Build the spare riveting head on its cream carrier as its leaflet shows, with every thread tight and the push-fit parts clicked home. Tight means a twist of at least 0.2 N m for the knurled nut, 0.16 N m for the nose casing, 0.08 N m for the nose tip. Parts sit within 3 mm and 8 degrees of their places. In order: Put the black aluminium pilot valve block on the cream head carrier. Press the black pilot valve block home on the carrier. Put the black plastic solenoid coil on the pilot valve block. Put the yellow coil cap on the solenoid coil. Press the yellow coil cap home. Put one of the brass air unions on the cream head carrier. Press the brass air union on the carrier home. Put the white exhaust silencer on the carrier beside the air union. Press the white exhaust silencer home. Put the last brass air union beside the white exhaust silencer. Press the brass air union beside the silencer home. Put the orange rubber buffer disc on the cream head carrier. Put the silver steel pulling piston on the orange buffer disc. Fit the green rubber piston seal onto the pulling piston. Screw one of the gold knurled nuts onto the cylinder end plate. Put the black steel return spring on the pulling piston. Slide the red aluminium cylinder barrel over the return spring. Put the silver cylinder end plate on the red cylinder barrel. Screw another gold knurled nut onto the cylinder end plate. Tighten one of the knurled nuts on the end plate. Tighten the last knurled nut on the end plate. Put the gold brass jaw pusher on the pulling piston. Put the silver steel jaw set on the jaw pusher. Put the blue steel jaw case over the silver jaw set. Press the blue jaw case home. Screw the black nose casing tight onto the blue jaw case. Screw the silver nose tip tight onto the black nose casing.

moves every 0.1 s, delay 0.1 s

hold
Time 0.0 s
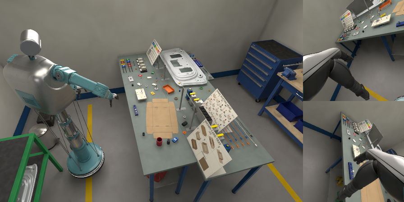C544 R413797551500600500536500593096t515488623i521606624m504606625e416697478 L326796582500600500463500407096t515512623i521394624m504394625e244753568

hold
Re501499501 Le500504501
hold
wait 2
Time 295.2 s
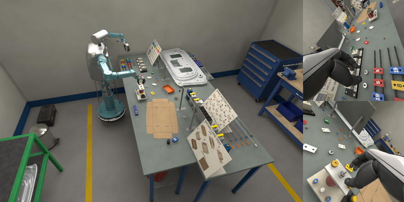C544 R476824661499600500582501557034t515522624i524571625m507571625e392766622 L414809853501600499420501561028t515475625i524432626m506432625e326762883

R504500486501471499500
R503505489501477500500
R502511492500484500500
R501517495499490500500
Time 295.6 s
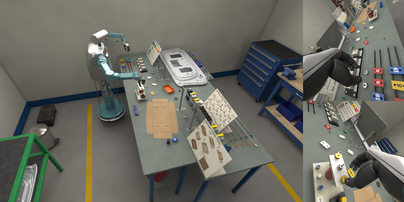C544 R478825656499600500556500583034t515522624i524571625m507571625e398769625 L414809853501600499420501561028t515475625i524432626m506432625e326762883

R500520497
R500519499500499500500
R500515500
R500511500
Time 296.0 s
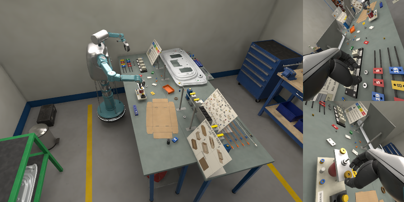C544 R478832655499600500550500586034t515522624i524571625m507571625e400771626 L414809853501600499420501561028t515475625i524432626m506432625e326762883

R500505500
R500502500
hold
hold
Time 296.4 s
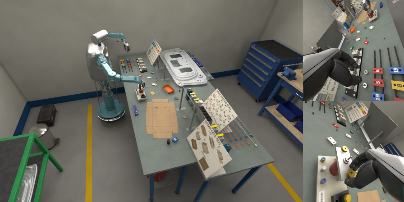C544 R478835655499600500551500586034t515522624i524571625m507571625e400772626 L414809853501600499420501561028t515475625i524432626m506432625e326762883

Rt500501500i500499500
R500500500500499500500t500503500m500499500
Rt501508498i499496499m500497499
Rt500505500i500495500m500496500
Rt500503500m500491500
Rt499497501i500497501m500496501
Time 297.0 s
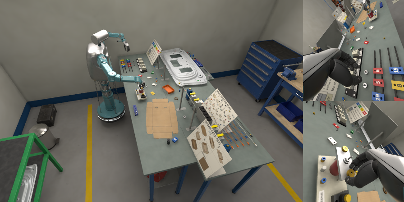C544 R478835654499600500550500587025t516527624i524567625m507568625e400772626 L414809853501600499420501561028t515475625i524432626m506432625e326762883

Ri500495500m500496500
Rt500501500i500499500m500499500
R500500500500503500500t501512497i499496498m500495498
R500500500500518500500t502521494i499492497m499491496
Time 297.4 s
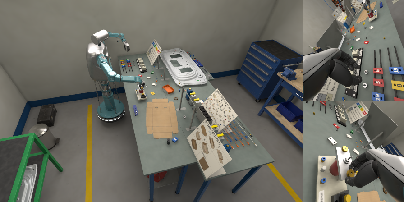C544 R478835655499600500550500587022t515527624i524564625m507563625e400772626 L414809853501600499420501561028t515475625i524432626m506432625e326762883

R500500500499534500500t502524492i499490496m499489495
R499499500499540500500t502522493i499491498
R500499500500538500500t504521493
R500500500501537500500
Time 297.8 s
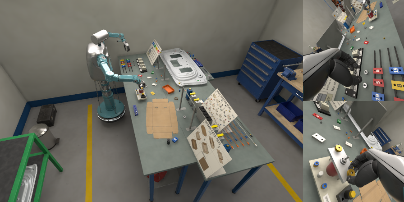C544 R478835655499600499583502556016t512531623i524561625m506562625e392768622 L414809853501600499420501561028t515475625i524432626m506432625e326762883

R500500500500537499500t506513496i498495498m500492497
R500500500500537500500
R500500500500537500500t507516495i498493497m500490496
R500500500500542500500t507519494i498492497m500489496
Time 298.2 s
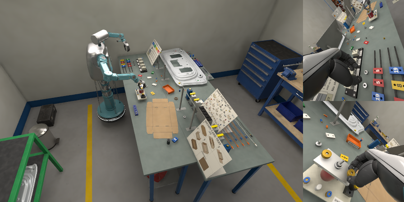C544 R478835655499600500600501507016t512531624i524561625m506563625e391767622 L414809853501600499420501561028t515475625i524432626m506432625e326762883

R500500500499549500500t508520493i498491497m500488495e520508510
R500500500499554500500
R500499499499555500500
R500499499499555500500m499488495
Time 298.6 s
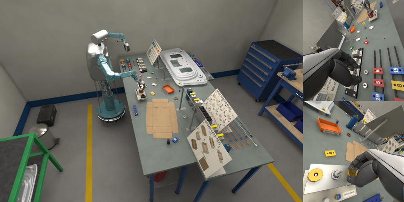C544 R478835655500600500581501442016t513531623i524561624m507563625e401772627 L414809853501600499420501561028t515475625i524432626m506432625e326762883

R500500499499555501500e537514530
R500500500499555501500
R499499500499554501500t509520493
R498499500499538500500
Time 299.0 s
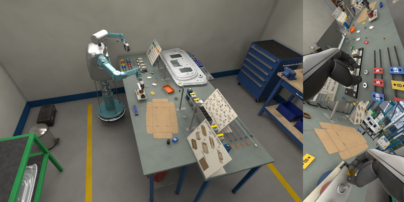C544 R478835655500600500516500401016t512531623i524561624m506563625e416778640 L414809853501600499420501561028t515475625i524432626m506432625e326762883

R498499500499517500500
hold
hold
Rt510520493m499487494
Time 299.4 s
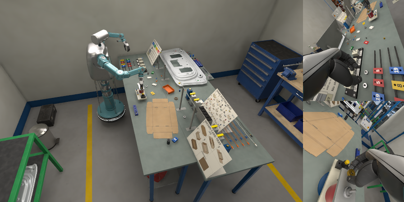C544 R478835655500600499492499400016t513531623i524561625m506563625e418779643 L415809853501600499420501561028t515475625i524432626m506432625e326762883

Rt507513496i498494498m499491496
R498500500t502503499i500499499m500498499
Rt500499500i500501500m501501500
Rt500499500i500501500m501502500
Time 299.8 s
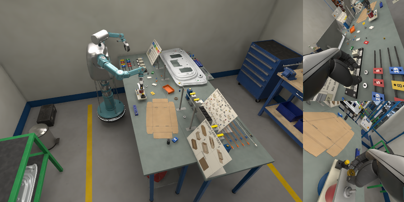C544 R478835655500600499492499400018t513530624i525562625m506563625e418779643 L415809853501600499420501561028t515475625i524432626m506432625e327762883

Rt500499500i500501500m500503500
Rt500498500i500502500m500503500
R500500500501494500500t501495500i499505500m500505500
R500500500501475500500i499505500
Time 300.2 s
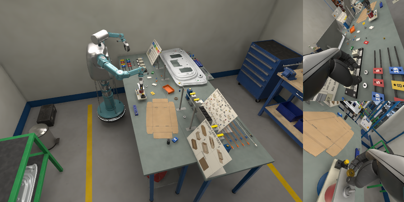C544 R478835655500600500499500400027t513526624i524567625m507568625e417779643 L414809853501600499420501561028t515475625i524432626m506432625e326762883

R500500499500458500500t502497500
R500500499500450500500e471484469
R500500500501448500500
R500500501501448500500
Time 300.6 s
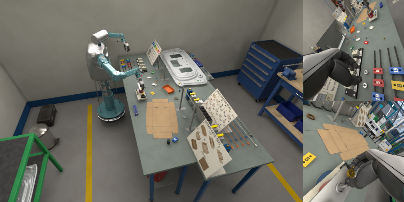C544 R478835654499600500558500418030t515524624i524569625m507570625e406773631 L414809853501600499420501561028t515475625i524432626m506432625e326762883

R499500500501448500500
R500499500501448500500
R500499500501450500500t500500501i500500501
R500499500501454500500
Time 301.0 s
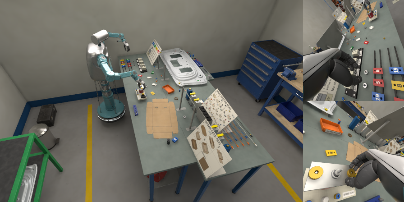C544 R478835655498600499598501479031t515524624i524570625m507570625e394768623 L414809853501600499420501561028t515475625i524432626m506432625e326762883

R501500499501458500500
R501500499501461500500
R501500499501463500500
R501500500501464500500
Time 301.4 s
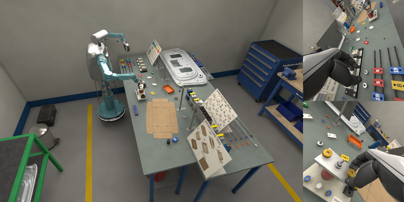C544 R478835654498600499593502535031t515524625i524569626m507570625e391767621 L414809853501600499420501561028t515475625i524432626m506432625e326762883

R501500500501463500500
R500500500501462500500
R500500501501464499500t501504499i500495499m500497500
R500499501501477499500t501506500i500493500m500495501
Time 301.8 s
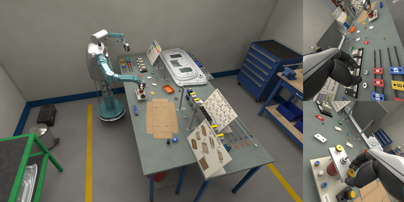C544 R478835654499600500563501578029t515525624i524568626m507569625e397770624 L414809853501600499420501561028t515475625i524432626m506432625e326762883

R500500501500491500500i500494500m500495500
Rt500504500i500495500m500495500
Rt500505499i499497499m500497499
Rt501514496i499494498m499494498
R500500500t502521493i498490497m499491496
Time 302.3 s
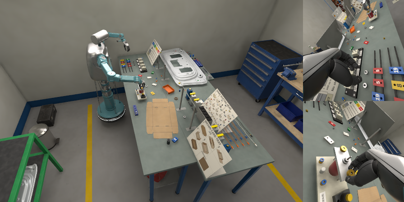C544 R478835655499600500557501582018t515530624i524562625m506563625e398771625 L414809853501600499420501561028t515475625i524432626m506432625e326762883

Rt502521493
Rt502522492i498489496m500489495
Ri498488496m500489496
R501500501500502500500t502522492
R501499501500509500500t503523492
R500499500500516499500t503525491
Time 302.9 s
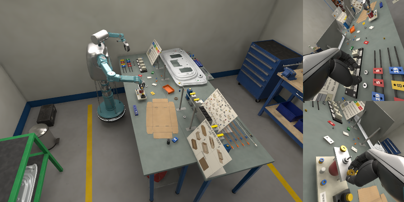C544 R478835655499600500561501579016t515530624i524560625m506562625e397770625 L414809853501600499420501561028t515475625i524432626m506432625e327762883

R500500500500519499500m499489495
R501500500500520500500t504523492m499490496
R501500500500520500500t506521493i498491497m500491496
R501499499500520500500t508519493i498492497
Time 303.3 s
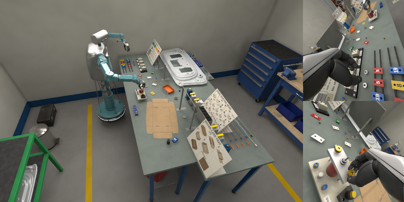C544 R477835655499600500580501559015t510531624i524560625m506562625e393768622 L414809853501600499420501561028t515475625i524432626m506432625e326762883

R501500499500521500500t509518495i498493498m500492497
R501500499500521500500t510517495
R500500500500521500500t510516495m499493497
R500500501500521500500
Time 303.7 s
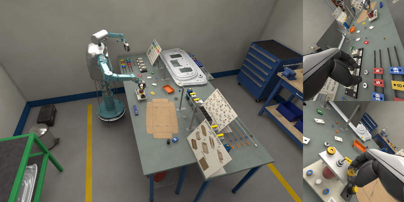C544 R478835654499600500594501534016t510531624i524561626m506562625e391767621 L414809853501600499420501561028t515475625i524432626m506432625e326762883

R500500501500521500500t511515496i498492497m500494497
R500500501500520500500t512515496
R500499502500520500500t514516495i498490496m500495498
R500499502500521500500t514517495
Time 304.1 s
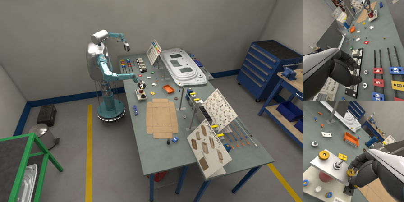C544 R478835654500600500600500506016t510531624i525561625m506561624e391767621 L414809853501600499420501561028t515475625i524432626m506432625e326762883

R500500501499521500500t513519494i497489496m500493498
R500500500499521500500t508522492i497488496m500491496
R500500500500521500500t508524491m500489495
R501500499500519500500e511501505
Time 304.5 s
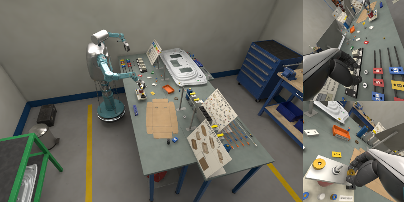C544 R478835655500600500597500477016t514531624i525560625m506563625e393769623 L414809853501600499420501561028t515475625i524432626m506432625e326762883

R500500499500512501500
hold
R500500499500502500500t511522492m499490496
Rt511521493i497489496
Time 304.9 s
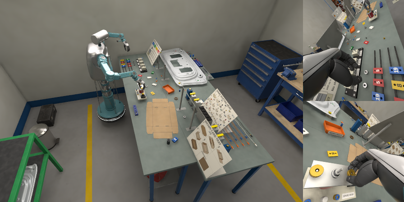C544 R478835655500600500594500467016t513530624i525560625m507563625e395768623 L414809853501600499420501561028t515475625i524432626m506432625e326762883

Rt511520493i497490496m499491496
Rt510518494i497491497m499492497
Rt503509498i498496499m500496499
Rt492497500i501501500m501500500
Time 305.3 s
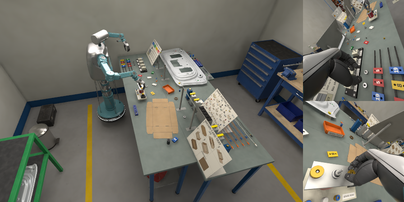C544 R478835655500600500594500467014t521533624i524559625m506563625e395768623 L414809853501600499420501561028t515475625i524432626m506432625e326762883

Rt492496500i501502500m501501500
Rt493497500i501502500m500502500
Rt496498500i500503500m500502500
R499501499500499501500t498497500i500503500m500503500
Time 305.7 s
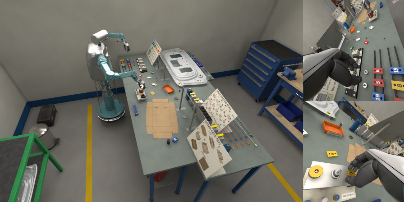C544 R478835654500600500594500466022t514527624i525563625m507566625e395768623 L414809853501600499420501561028t515475625i524432626m506432625e327762883

R500501500500488501500t500495500i499508500m500505500
R500500501500471501500t501496500i499506500m500503500
R500500500500461500500t501498500m500502500
R499500499501461500500t501500500
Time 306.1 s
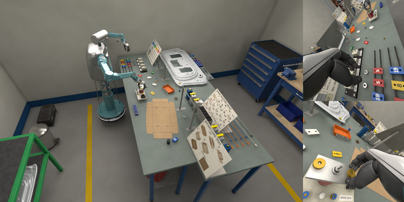C544 R478835655498600499600502500031t514523624i524570625m507569625e392767622 L414809853501600499420501561028t515475625i524432626m506432625e326762883

R500500499501463500500
R501500500501464499500i499500500
R501500500500464499500
R500500500500462500500
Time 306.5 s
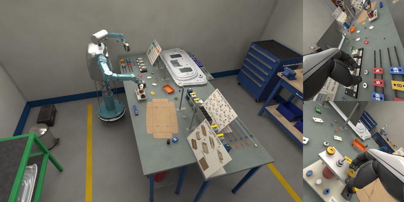C544 R478835654499600499587501550031t515524624i524570625m507570625e392767622 L414809853501600499420501561028t515475625i524432626m506432625e326762883

R500499501500459500500
R501499502501466500500t500504500i500496500m500495500
R500499501501482500500
Rt500504500i500496500m500495500
